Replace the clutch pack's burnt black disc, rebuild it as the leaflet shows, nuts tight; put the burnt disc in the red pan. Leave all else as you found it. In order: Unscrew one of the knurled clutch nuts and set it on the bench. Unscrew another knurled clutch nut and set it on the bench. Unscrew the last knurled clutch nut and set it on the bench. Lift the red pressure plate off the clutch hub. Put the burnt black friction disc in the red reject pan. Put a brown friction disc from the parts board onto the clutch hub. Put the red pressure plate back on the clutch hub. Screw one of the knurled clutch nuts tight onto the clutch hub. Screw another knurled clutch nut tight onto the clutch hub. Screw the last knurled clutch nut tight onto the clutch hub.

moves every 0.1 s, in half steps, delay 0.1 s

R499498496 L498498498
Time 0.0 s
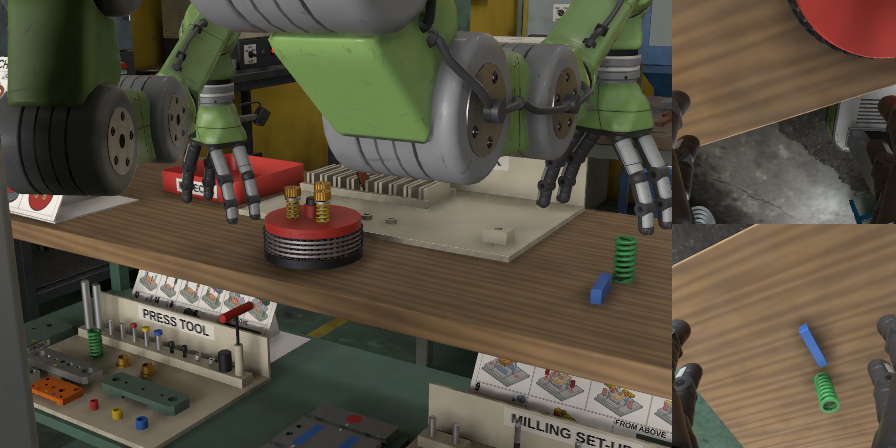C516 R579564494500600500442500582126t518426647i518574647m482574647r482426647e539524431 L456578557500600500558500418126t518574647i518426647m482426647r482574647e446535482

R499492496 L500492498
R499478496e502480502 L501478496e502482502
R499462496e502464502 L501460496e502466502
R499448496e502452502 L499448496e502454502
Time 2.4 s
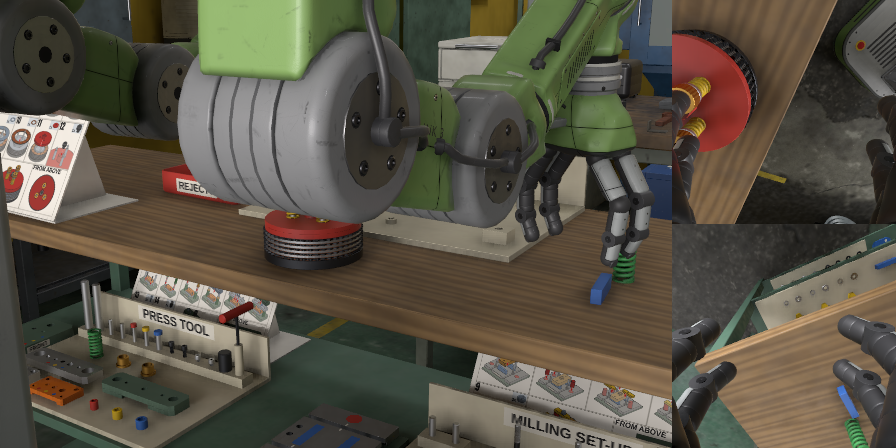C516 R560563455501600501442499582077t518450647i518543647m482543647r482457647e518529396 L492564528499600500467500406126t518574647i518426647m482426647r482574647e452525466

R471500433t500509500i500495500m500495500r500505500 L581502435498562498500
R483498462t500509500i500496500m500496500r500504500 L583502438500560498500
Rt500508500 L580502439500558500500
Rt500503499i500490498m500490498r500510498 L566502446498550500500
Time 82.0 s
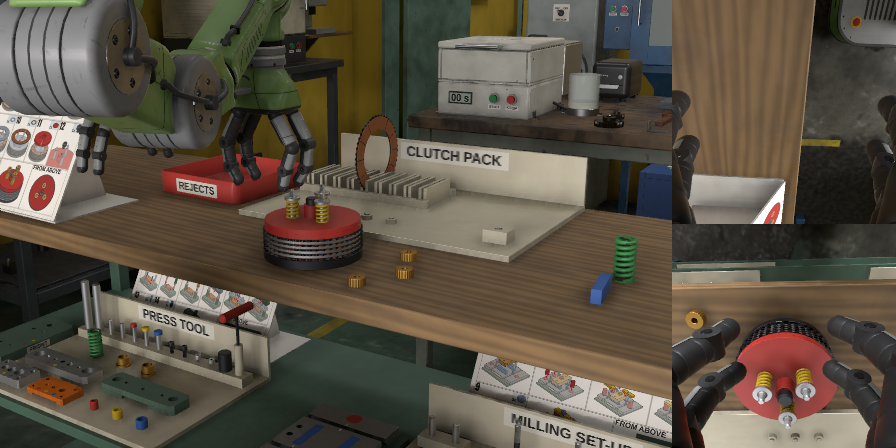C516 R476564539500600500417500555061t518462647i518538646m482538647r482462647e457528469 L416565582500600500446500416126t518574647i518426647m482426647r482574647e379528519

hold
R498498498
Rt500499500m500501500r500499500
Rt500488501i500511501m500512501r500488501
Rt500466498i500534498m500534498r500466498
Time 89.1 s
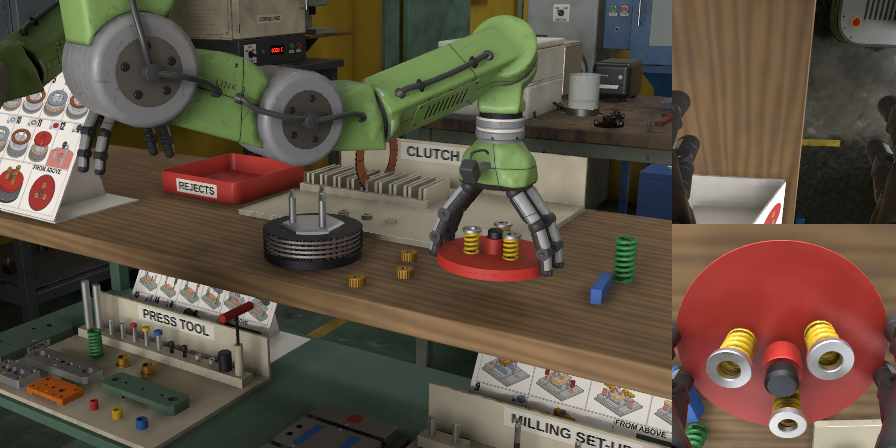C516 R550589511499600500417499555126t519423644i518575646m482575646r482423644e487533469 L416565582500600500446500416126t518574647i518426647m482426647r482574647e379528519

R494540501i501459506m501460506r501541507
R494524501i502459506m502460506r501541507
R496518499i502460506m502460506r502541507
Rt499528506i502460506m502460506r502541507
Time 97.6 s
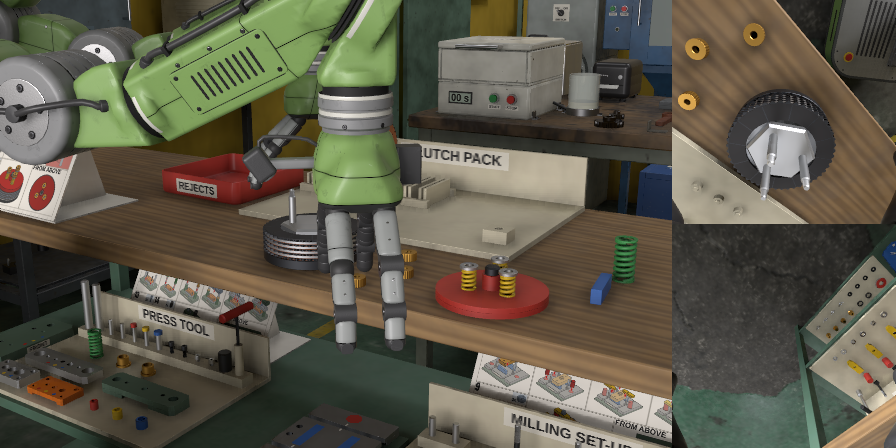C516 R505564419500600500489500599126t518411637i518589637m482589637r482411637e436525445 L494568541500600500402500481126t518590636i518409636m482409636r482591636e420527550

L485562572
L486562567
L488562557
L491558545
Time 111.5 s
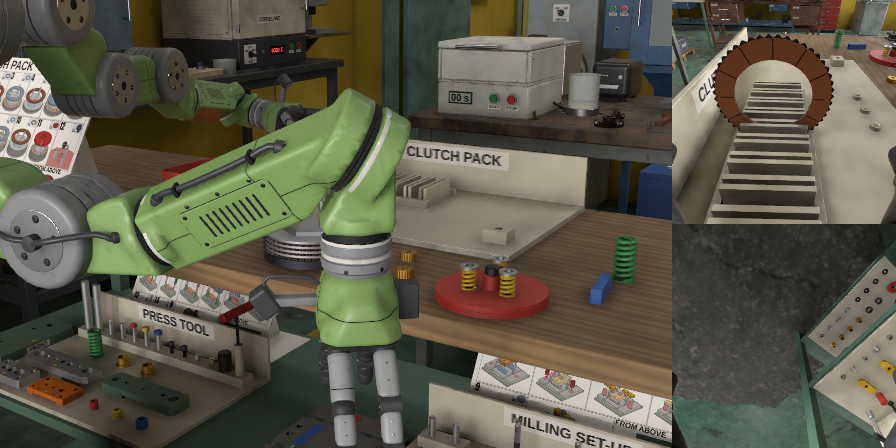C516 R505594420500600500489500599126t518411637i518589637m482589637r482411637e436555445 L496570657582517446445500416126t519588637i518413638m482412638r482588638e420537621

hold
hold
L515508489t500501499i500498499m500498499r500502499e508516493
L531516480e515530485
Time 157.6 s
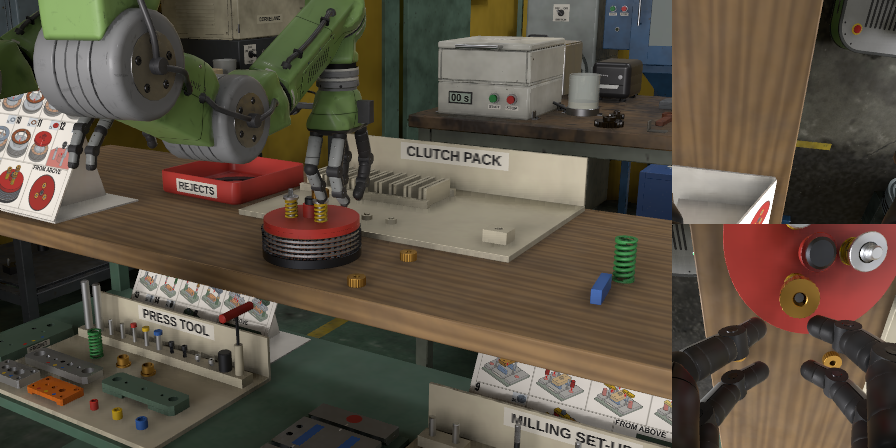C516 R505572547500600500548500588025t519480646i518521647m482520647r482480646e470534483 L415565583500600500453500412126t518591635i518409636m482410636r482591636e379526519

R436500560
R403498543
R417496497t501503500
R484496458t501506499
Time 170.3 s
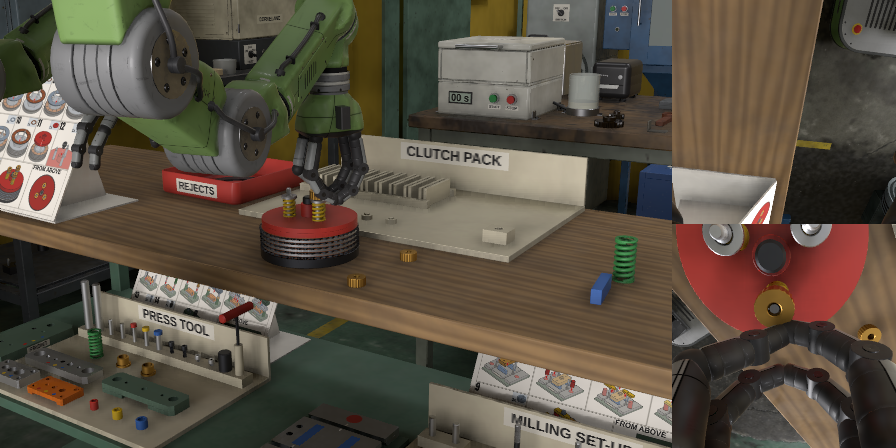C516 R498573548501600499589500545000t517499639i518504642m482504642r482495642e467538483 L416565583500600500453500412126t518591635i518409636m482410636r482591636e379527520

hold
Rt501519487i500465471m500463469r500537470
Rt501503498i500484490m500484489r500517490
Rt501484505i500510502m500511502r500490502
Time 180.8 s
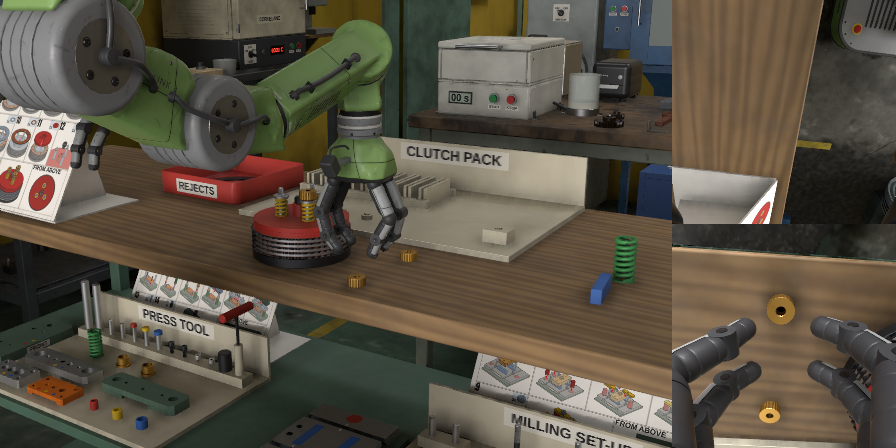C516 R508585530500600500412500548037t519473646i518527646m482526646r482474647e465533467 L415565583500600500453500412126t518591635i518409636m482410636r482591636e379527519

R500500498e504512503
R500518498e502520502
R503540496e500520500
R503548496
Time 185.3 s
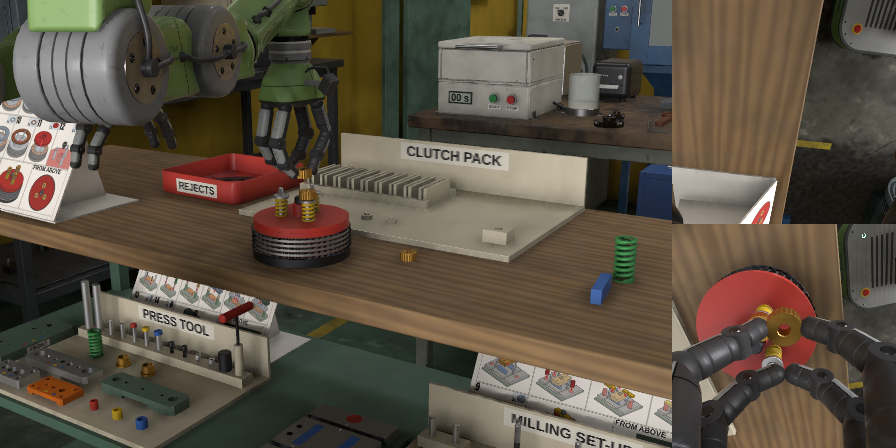C516 R482563554501600500440500420020t518482646i518519646m482507642r482493642e460515481 L415565583500600500453500412126t518591635i518409636m482410636r482591636e379527520

R451498541500424500500
R458498536500434500500
R466498528502448502500
R480498516502468502500
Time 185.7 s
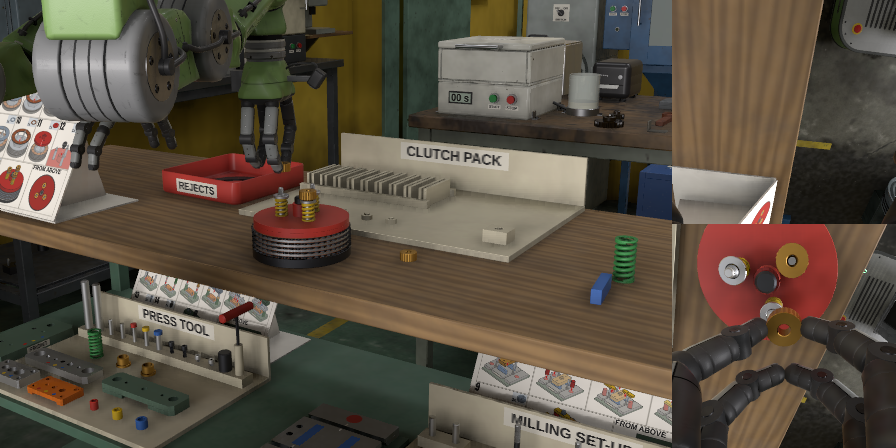C516 R473563562501600499484500401020t518482646i518519646m482507642r482493642e458512487 L415565583500600500453500412126t518591635i518409636m482410636r482591636e379527520

hold
R498498498502498500500
hold
R501500496
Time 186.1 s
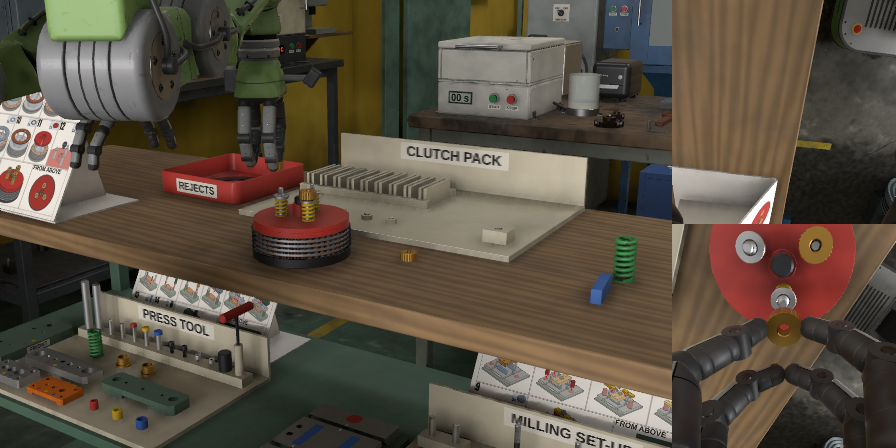C516 R472563563500600500490500401020t518482646i518519646m482507642r482493642e458512488 L415565583500600500453500412126t518591635i518409636m482410636r482591636e379527520

R505512497
R509526498
R511532498
R507528497
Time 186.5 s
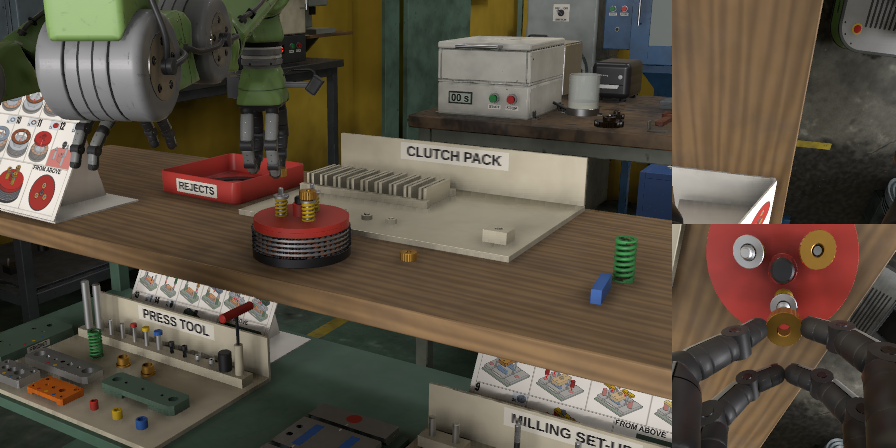C516 R474567563500600500489500401020t518482646i518519646m482507642r482493642e458514488 L415565583500600500453500412126t518591635i518409636m482410636r482591636e379527520

R503520496
R501516496
hold
R498502498
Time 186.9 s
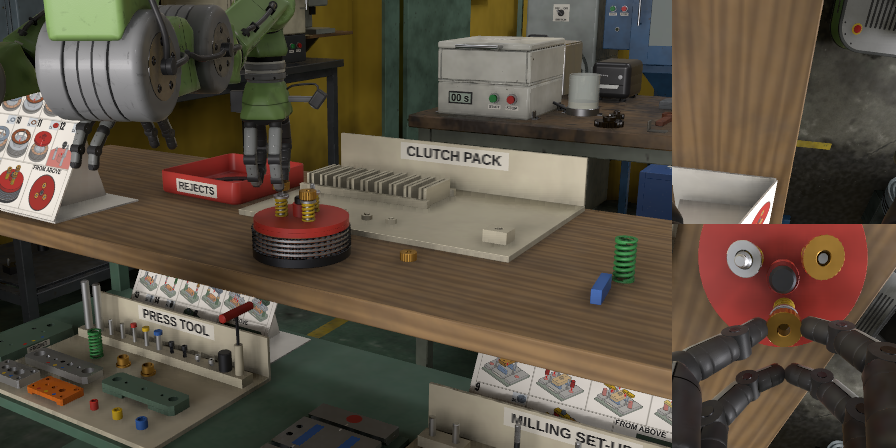C516 R474571563500600500489500401020t518482646i518519646m482507642r482493642e458516488 L415565583500600500453500412126t518591635i518409636m482410636r482591636e379527520

hold
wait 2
R501498496t500506498i500492498r500501500
Rt500501500i500499500m500499500r500501500
Rt500499500i500501500m500501500r500499500
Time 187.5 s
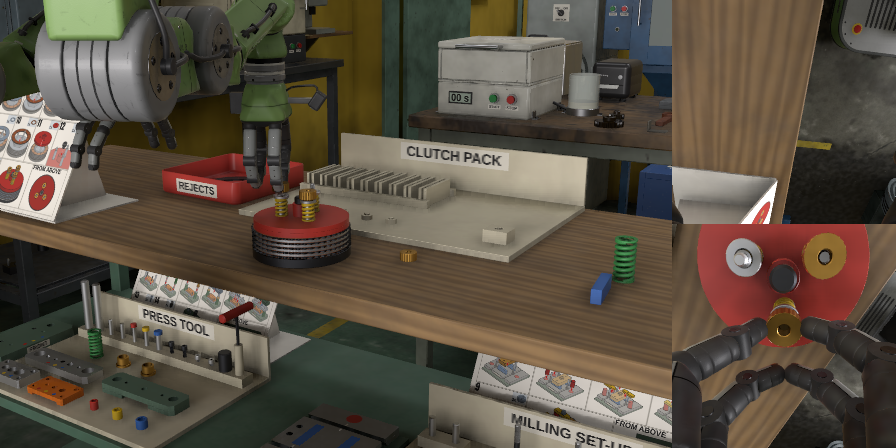C516 R474571563500600500489500401023t518481647i518520646m482508643r482492643e458517487 L415565583500600500453500412126t518591635i518409636m482410636r482591636e379527520

Rt500498500i500501500m500502500r500498500
hold
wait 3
R487500503
R460500516
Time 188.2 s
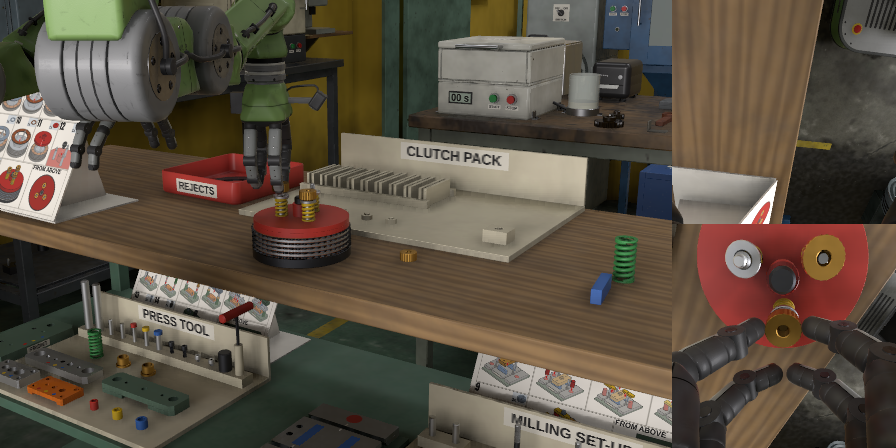C516 R473571563500600500489500401025t518480647i518521646m482509643r482491643e458517488 L415565583500600500453500412126t518591635i518409636m482410636r482591636e379527520

R446500513t500501500
R463500482m500502501r500498501
R507500457m500507502r500493502
R572498460i500499500m500508503r500492503
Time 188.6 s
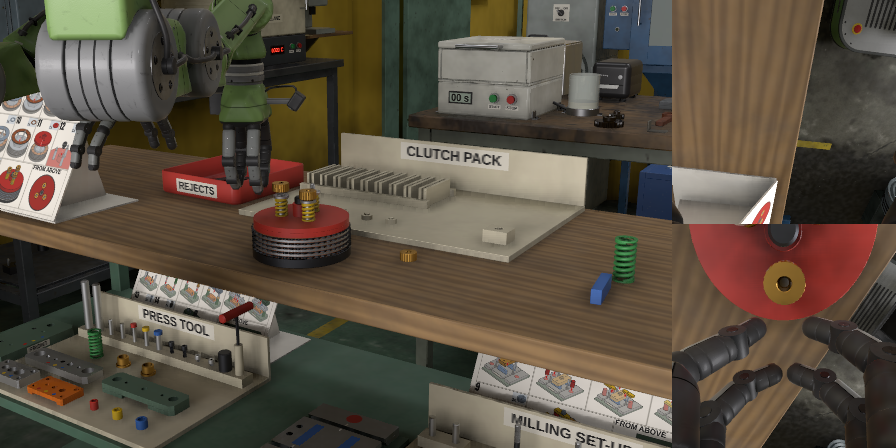C516 R467572562500600500489500401024t518481647i518521646m482511643r482489643e456518485 L415566583500600499453500412126t518591635i518409636m482410636r482591636e379527520

R603498487t500499500m500508503r500492503
R583502522
R515502538t501508498
R434498533t500502499r500499500
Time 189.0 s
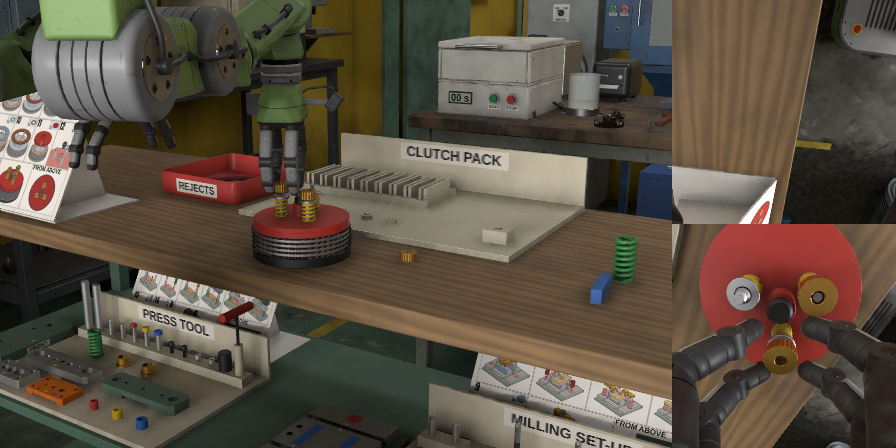C516 R480572564499600500490500401024t518480647i518520646m482521647r482481646e461516489 L416565583500600500453500412126t518591635i518409636m482410636r482591636e379527520

R396498509t500501500
R416498472
R485496456i500493499
R567498461i500498500
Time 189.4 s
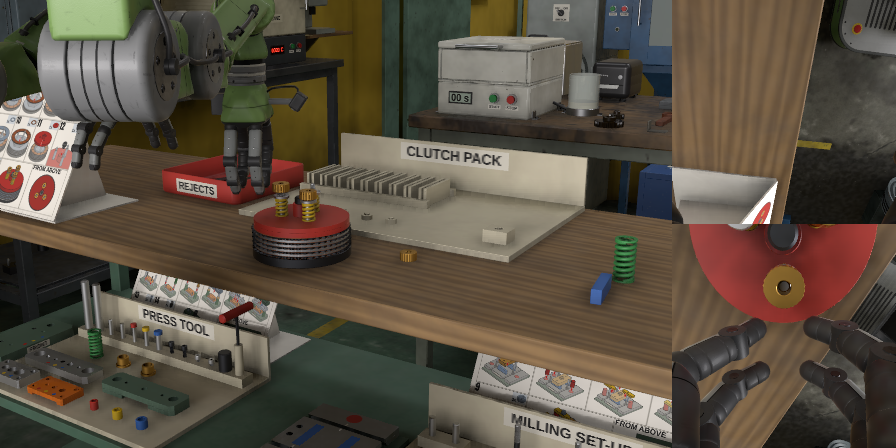C516 R467571561501600500489501401024t518481647i518520647m482519646r482481646e456518485 L415565583500600499453500412126t518591635i518409636m482410636r482591636e379527519

R605500487m500501500e538488506
R585504522e533482536
R518504539t502507498e509484543
R434498533t501501499r500499500
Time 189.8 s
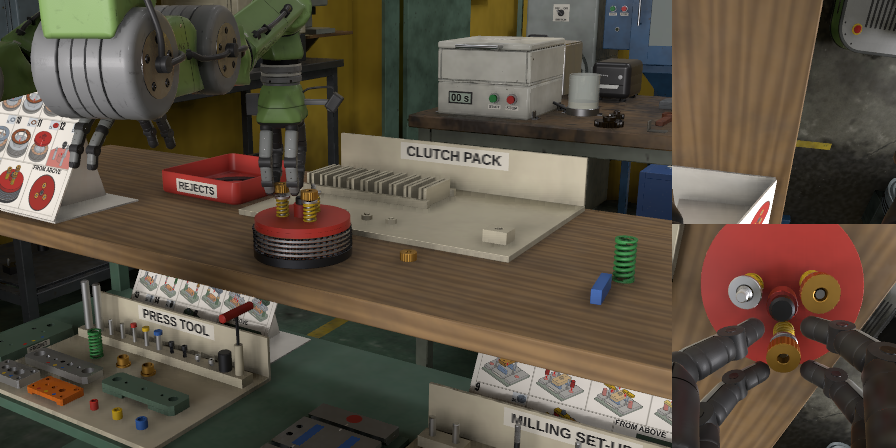C516 R480572564499600500489500401024t518480647i518520647m482523647r482481646e461516489 L416566583500600500453500412126t518591635i518409636m482410636r482591636e379527520

R394496508m500497500
R408498471m500498500
R483496456i500493498
R565500463i500498499
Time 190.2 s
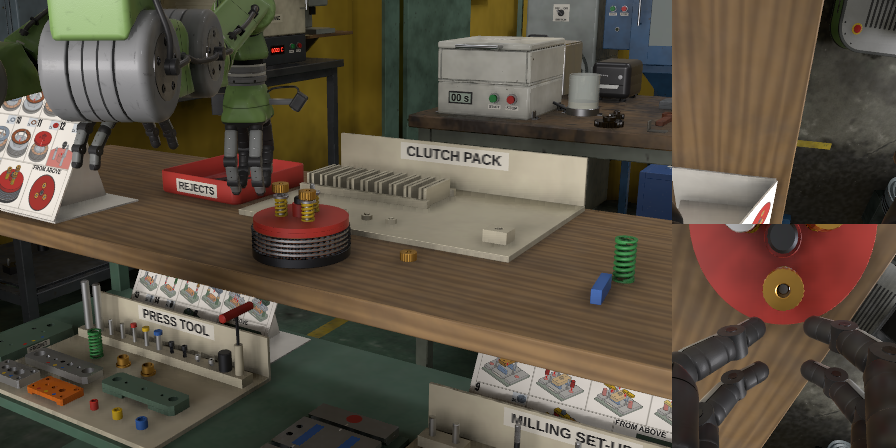C516 R467571561501600501490501401024t519480646i518520647m482520647r482480646e455518485 L415565583500600500453500412126t518591635i518409636m482410636r482591636e379527519

R606500490
R587502524
R519504537t501508499
R434498531t500502500
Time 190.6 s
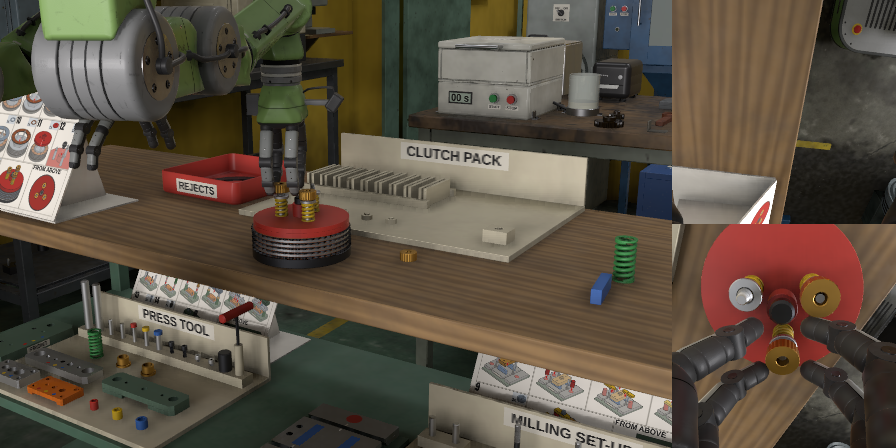C516 R480572564499600500489500401024t519480646i518520646m482523647r482480646e461516490 L416566583500600499453500412126t518591635i518409636m482410636r482591636e379527520

R394496507
R412496471
R482498457i500493499
R567500463i500498500
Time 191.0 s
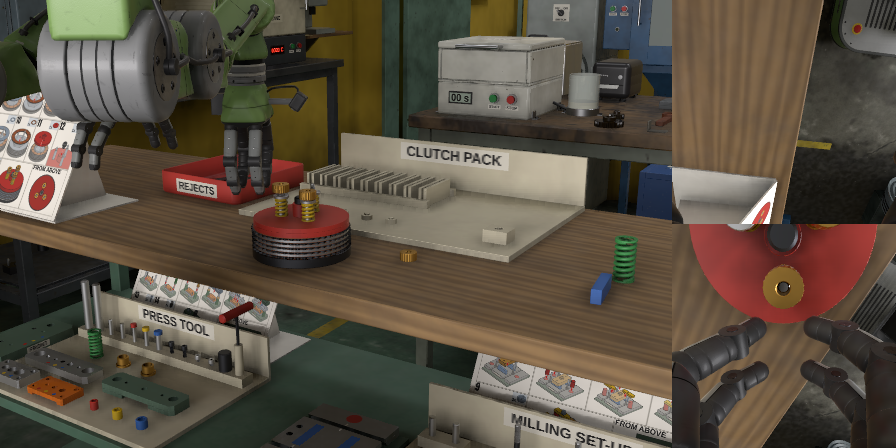C516 R467571561501600501489501401024t519481646i518520646m482520647r482480646e456518485 L415565583500600500453500412126t518591635i518409636m482410636r482591636e379527519

R606500490
R587502522
R517504536t501507498
R432498533t500501500e474492525
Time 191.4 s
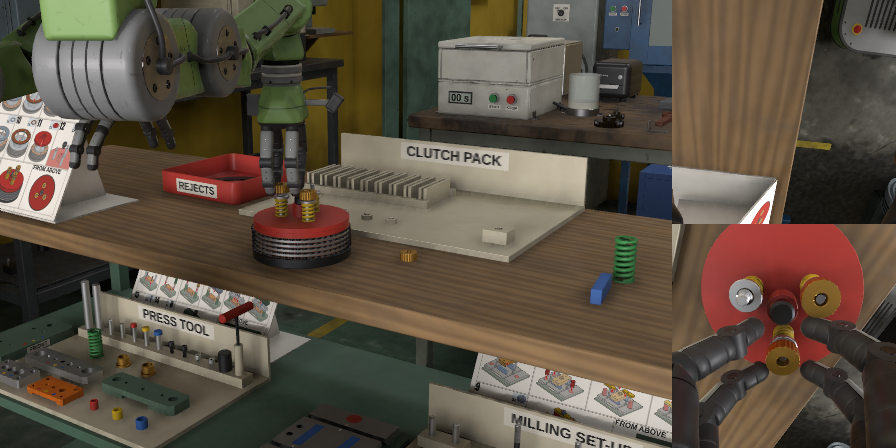C516 R480572564499600500489500401024t519480646i518520647m482523647r482480646e461517490 L416565583500600499453500412126t518591635i518409636m482410636r482591636e379527520

R394496507e460502498
R414496472e468510469
R485498456i500493498e494510460 Le502502502
R567500463
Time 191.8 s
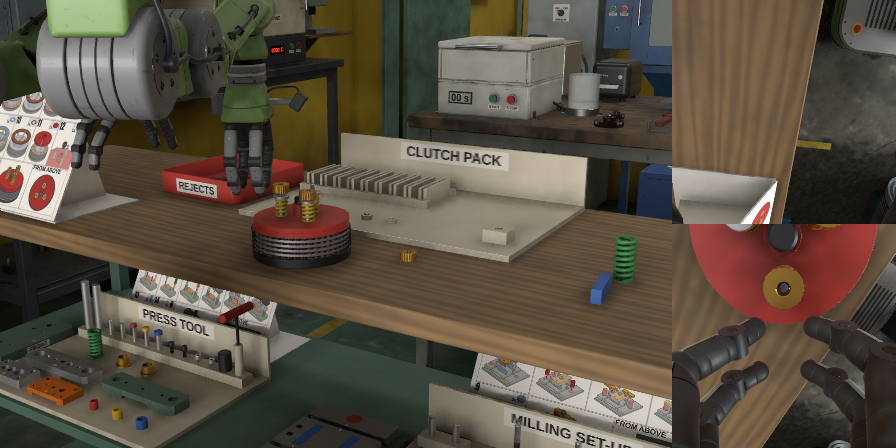C516 R467571561501600501489501401025t518480647i518520647m482520647r482480646e456518485 L415565583500600500453500412126t518591635i518409636m482410636r482591636e379527519

R604502489i500499500
R585504524
R517504538t501507498
R432498533t500502499
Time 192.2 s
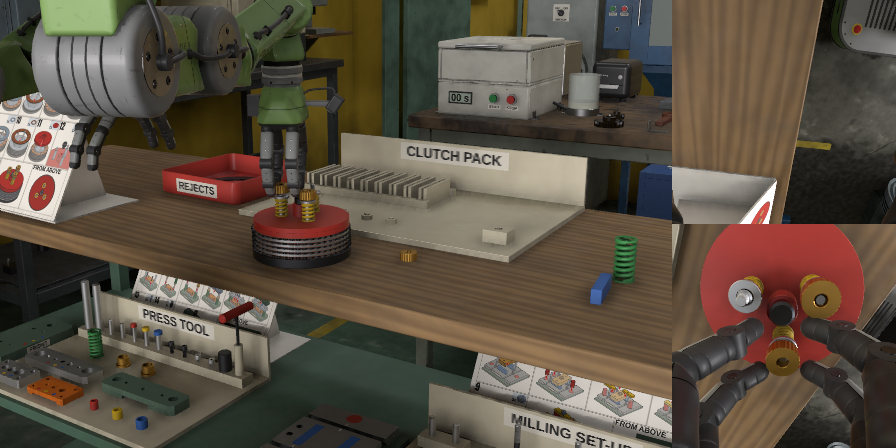C516 R480572564499600500489500401024t518480647i518520647m482523648r482480646e461516490 L416566583500600499453500412126t518591635i518409636m482410636r482591636e379528520

R394496507
R412496471
R482496457
R565500463
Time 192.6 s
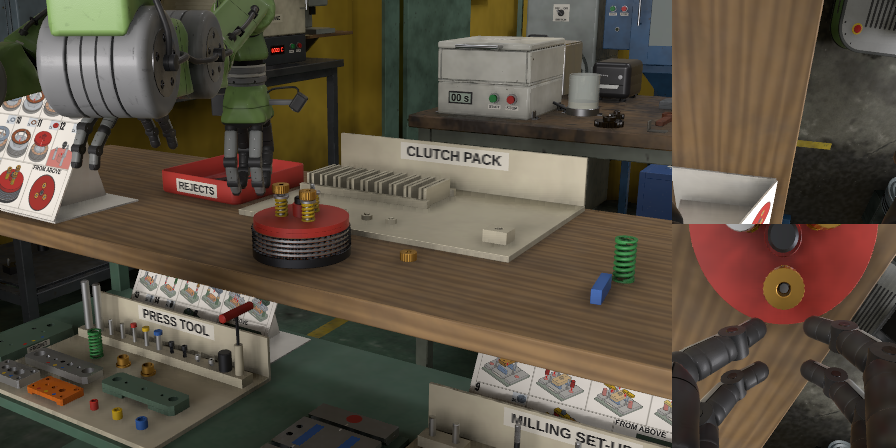C516 R466572563501600500489500401024t518481646i518521647m482520647r482480646e456518487 L415565583500600500453500412126t518591635i518409636m482410636r482591636e379527519

R606500490
R587502522
R517504536t502507499
R432498533t501501500
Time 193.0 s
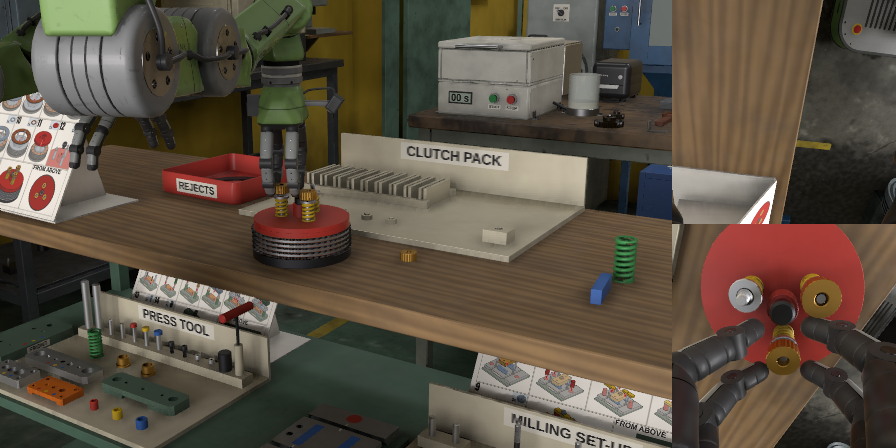C516 R480572564499600500489500401024t518480646i518520647m482523647r482480646e461517489 L416566583500600499453500412126t518591635i518409636m482410636r482591636e379527520

R394496508
R412496471
R483498456i500492498
R567500463i500498499
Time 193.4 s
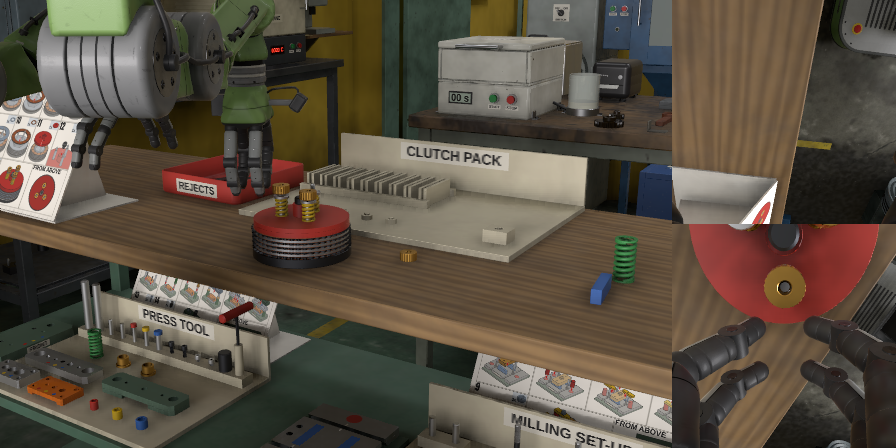C516 R467572561501600501489501401024t519480647i518520647m482520647r482480646e456519485 L415565583500600500453500412126t518591635i518409636m482410636r482591636e379527519

R606500490
R585502522
R515504538t500507498
R432498533t500502500
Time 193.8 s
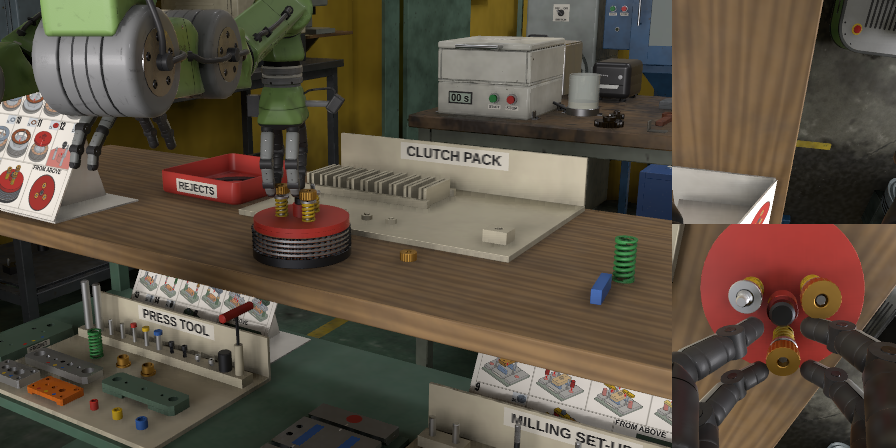C516 R480572564499600500489500401024t519480647i518520646m482523647r482480646e461517490 L416565583500600499453500412126t518591635i518409636m482410636r482591636e379527520

R394496507
R412496471t500499500
R482496457i500492499
R567500463i500498500
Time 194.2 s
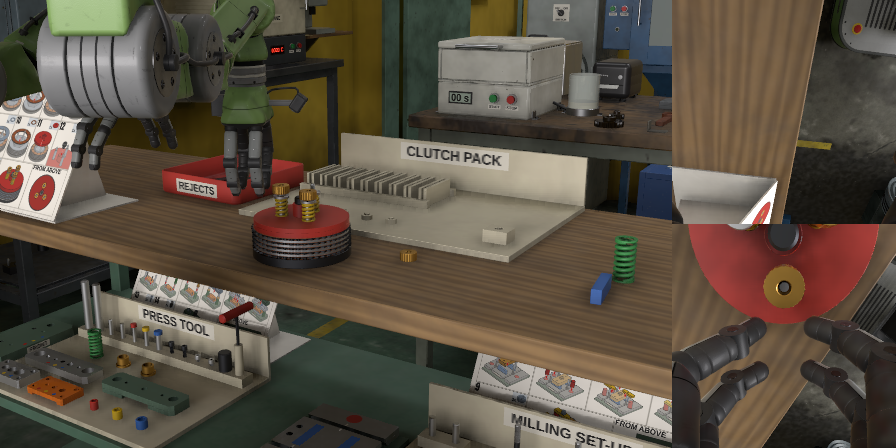C516 R467572561501600501489501401024t519480646i518520646m482520647r482480646e456519485 L415565583500600500453500412126t518591635i518409636m482410636r482591636e379527519

R605502487
R583502522
R517502538t501507499
R432498533t500502500
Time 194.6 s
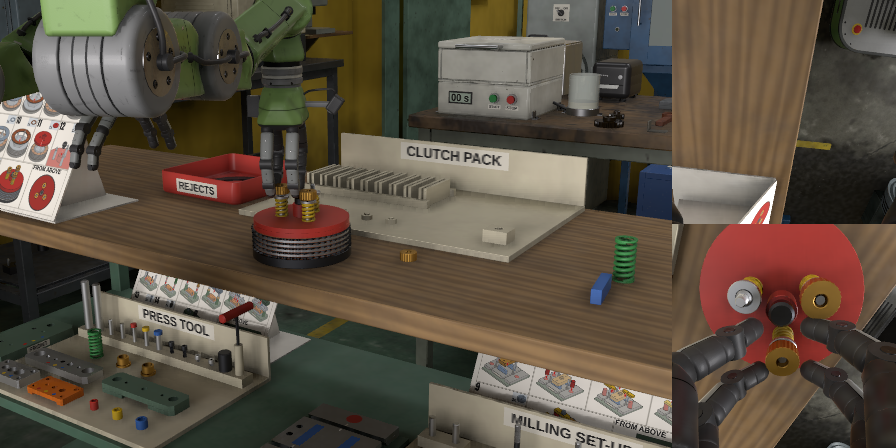C516 R481572563499600500489500401025t518479646i518520647m482521647r482480646e461518487 L416565583500600499453500412126t518591635i518409636m482410636r482591636e379527520

R394496508
R410496473
R483496456i500493498
R567502461
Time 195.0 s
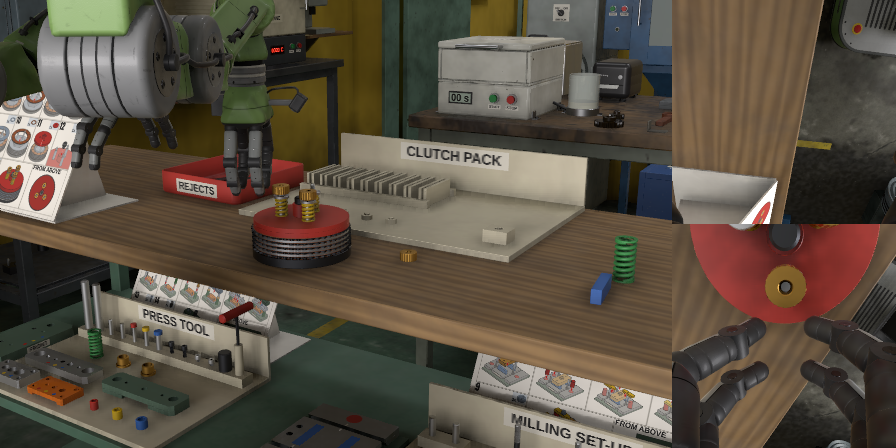C516 R467572561501600501489501401024t518480647i518521647m482520647r482480646e456520485 L415565583500600500453500412126t518591635i518409636m482410636r482591636e379527519

R607502488i500499500
R585502524
R528502532t501507498
R470498514
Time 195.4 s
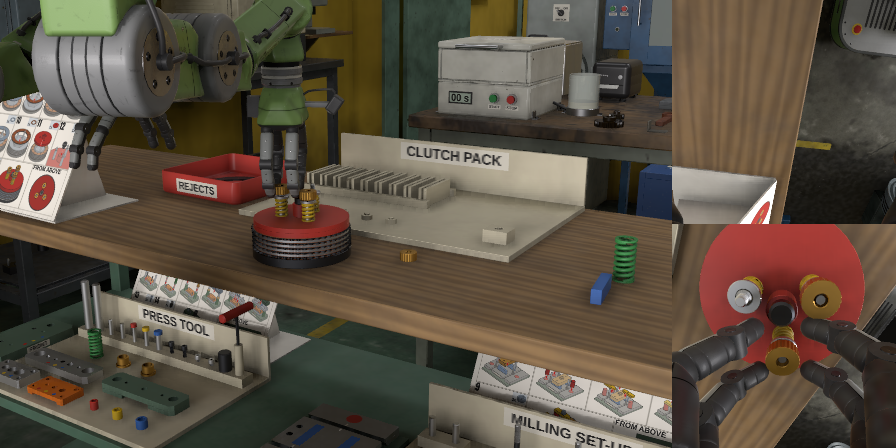C516 R481572564499600500489500401024t518480647i518520647m482523648r482480646e461518489 L416565583500600499453500412126t518591635i518409636m482410636r482591636e379527520

R449498489t501500500
R460498486t500499500
R483496492
hold
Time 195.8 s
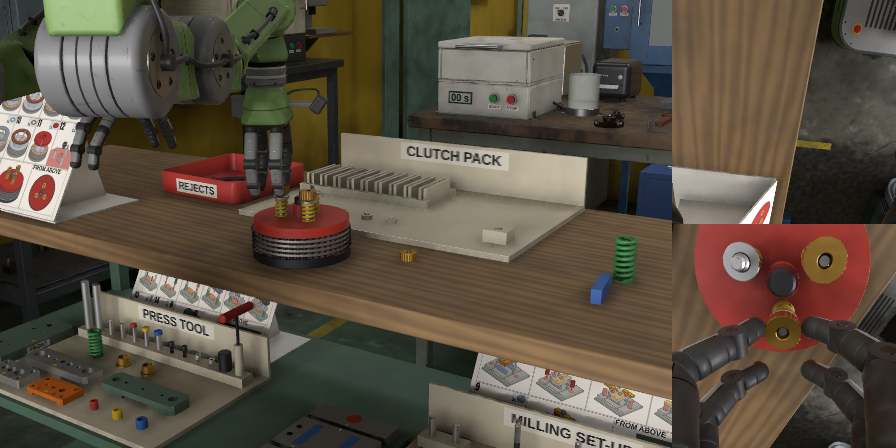C516 R474572562500600500489500401025t519479647i518520647m482520647r482480646e458519487 L415565583500600500453500412126t518591635i518409636m482410636r482591636e379527520

Rt500501500
hold
R500500498
R476498509
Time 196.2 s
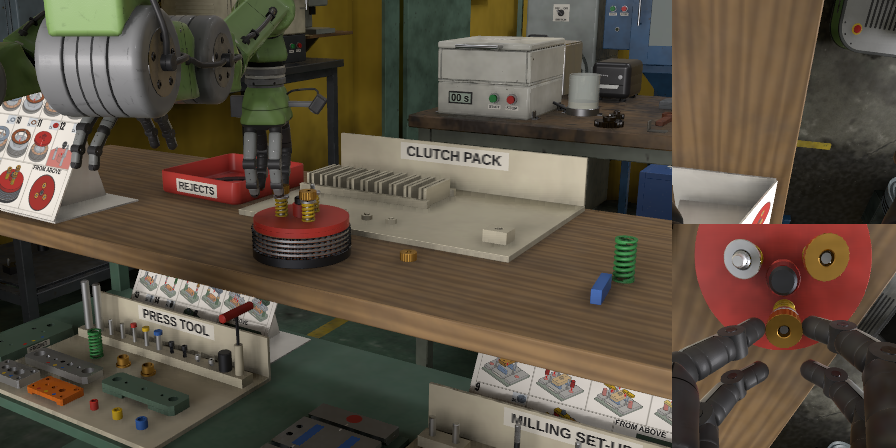C516 R474572563500600500489500401025t518480647i518521647m482520647r482480646e458519487 L416565583500600499453500412126t518591635i518409636m482410636r482591636e379527520

R448500522
R451500502
R478500467
R540500455
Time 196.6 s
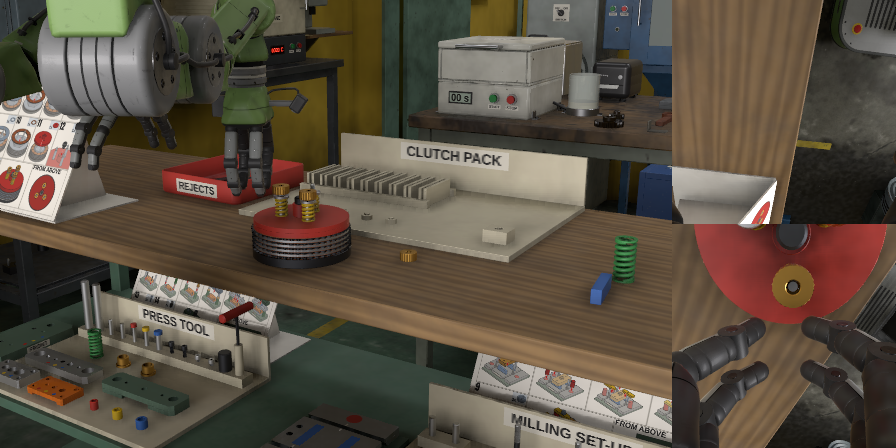C516 R466573563501600500489500401024t518480647i518520647m482520647r482480646e455520486 L415566583500600499453500412126t518591635i518409636m482410636r482591636e379527520

R598498470
R595498504
R553504531t501509498
R471500541t500503499
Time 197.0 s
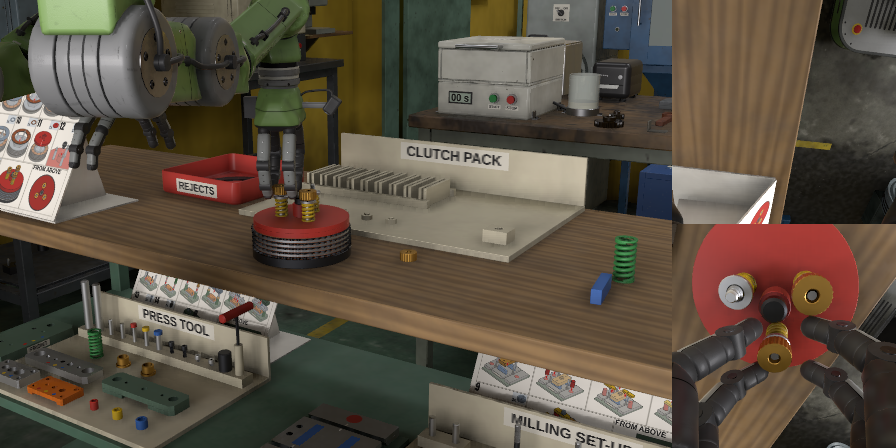C516 R481573563500600500489500401025t518480647i518520647m482520647r482480646e461519489 L415565583500600500453500412126t518591635i518409636m482410636r482591636e379528520

R405500525
R404498490
R443498461t500499500
R527498457
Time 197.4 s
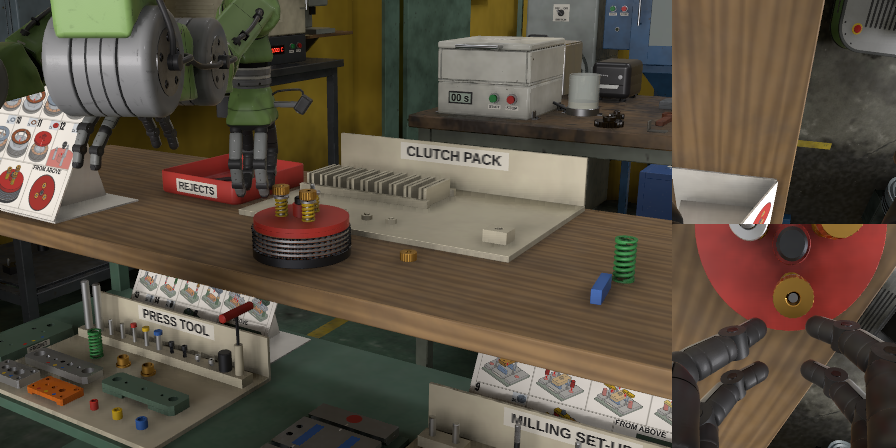C516 R467573563501600500489500401024t518481646i518521647m482520647r482480646e455520486 L415565583500600500453500412126t518591635i518409636m482410636r482591636e379527520

R596500471
R599500506
R559504533t502509499
R473500539
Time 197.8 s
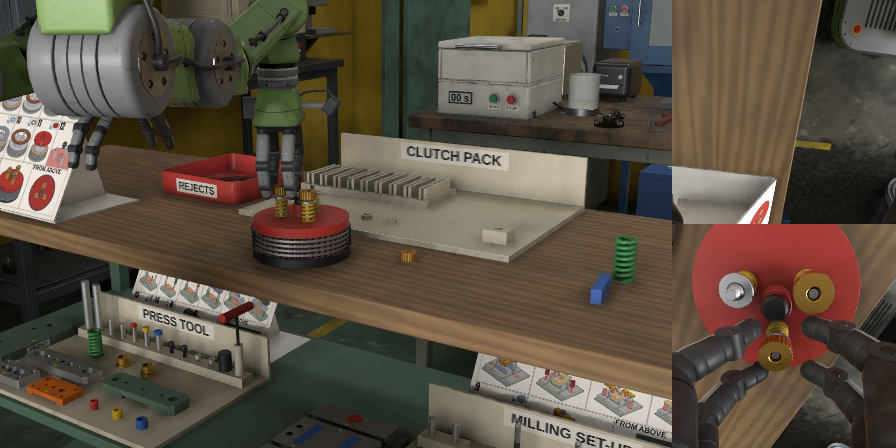C516 R481573563499600500490500401025t518479647i518520647m482521647r482480646e461519489 L415565583500600499453500412126t518591635i518409636m482410636r482591636e379527520

R403498523t500501500
R402498490m500496499
R441496461i500489498
R527498457i500496499
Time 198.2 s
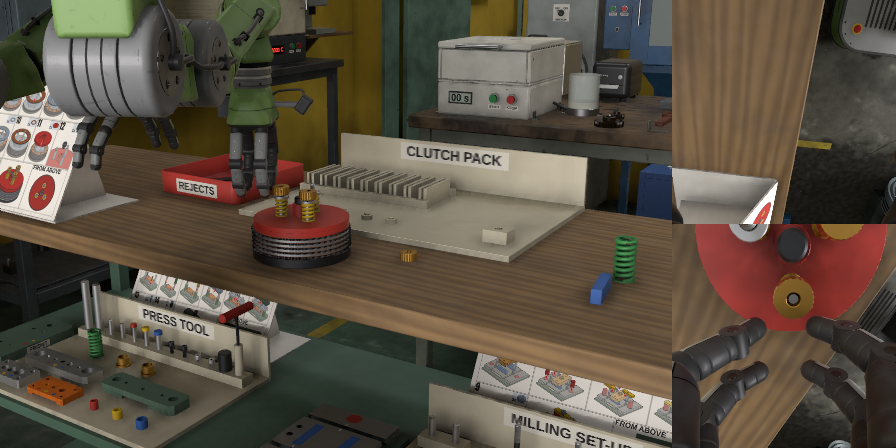C516 R467573563501600500489500401025t518480647i518521647m482520647r482480646e456521486 L415565583500600500453500412126t518591635i518409636m482410636r482591636e379527519

R598500471
R599502506
R557506532
R471498539
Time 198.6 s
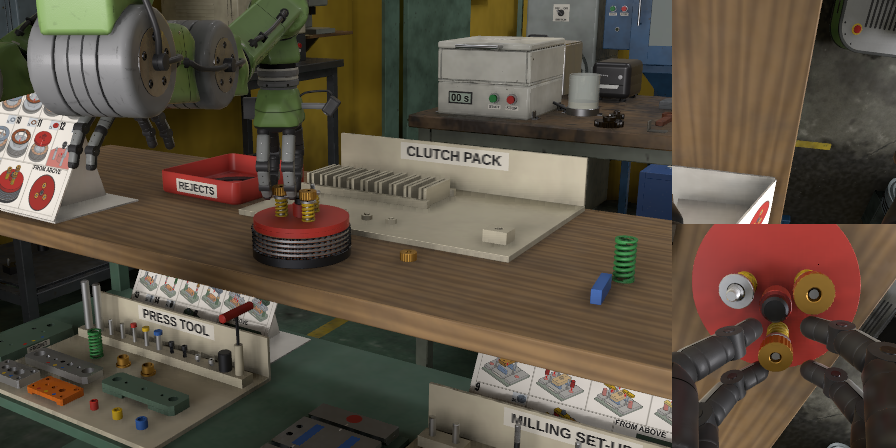C516 R481573563499600500490500401024t518479647i518520647m482521647r482480646e461520489 L416565583500600499453500412126t518591635i518409636m482410636r482591636e379527520

R403496523
R402498490
R441496461
R527500457
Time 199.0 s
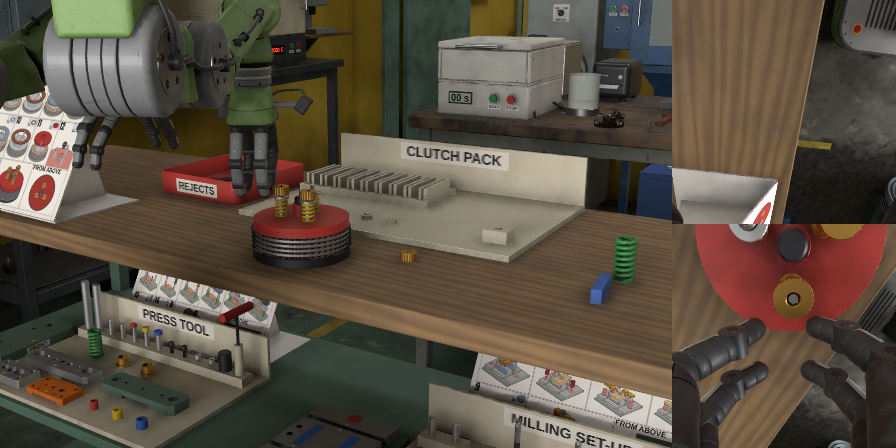C516 R467573563501600500489500401025t518480647i518521647m482520647r482480646e456521486 L415565583500600500453500412126t518591635i518409636m482410636r482591636e379527519

R598500473i500499500
R599500506
R563504532
R497500526
